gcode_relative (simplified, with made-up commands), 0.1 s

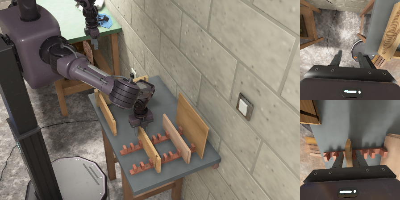R 338 -359 77, -1 -1 -100, 98 -22 0, 40. L 436 234 240, 0 0 -100, -22 -98 0, 50. Base. Camera -290 -1264 1286, 45 59 -67, 80 -60 0

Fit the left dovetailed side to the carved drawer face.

T1 G91 G1 X-0.3 Y0.3 Z-10.1
